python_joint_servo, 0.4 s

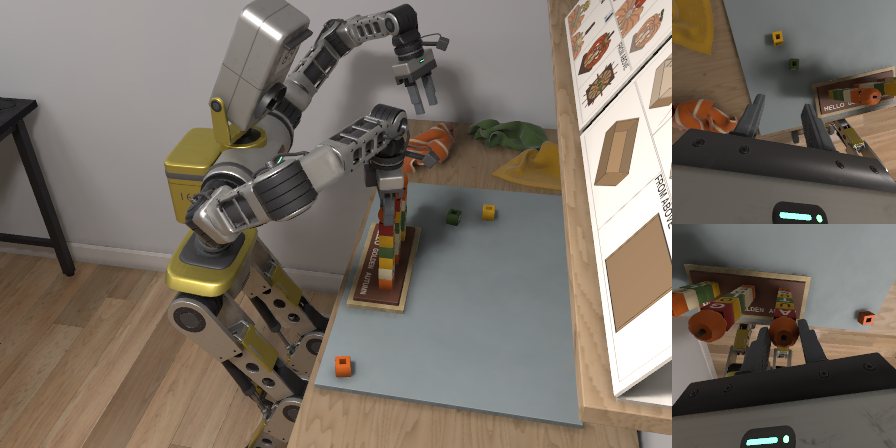R joints 132 31 -108 105 126 -87 50, 374 -96 231, 0 0 -100, 31 -95 0, 36. L joints 139 66 -104 109 112 -92 20, 408 276 298, 34 -16 -93, -42 -91 0, 48. Torso joints 335. Base. Camera 549 -1208 1027, -20 78 -59, 97 22 -4
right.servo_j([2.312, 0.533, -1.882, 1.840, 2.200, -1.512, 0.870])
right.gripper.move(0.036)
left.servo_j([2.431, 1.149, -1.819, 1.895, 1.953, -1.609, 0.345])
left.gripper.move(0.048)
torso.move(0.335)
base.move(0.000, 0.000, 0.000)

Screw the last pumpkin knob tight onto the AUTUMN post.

right.servo_j([2.364, 0.517, -1.944, 1.837, 2.240, -1.476, 1.189])
right.gripper.move(0.000)
left.servo_j([2.431, 1.150, -1.819, 1.896, 1.953, -1.608, 0.345])
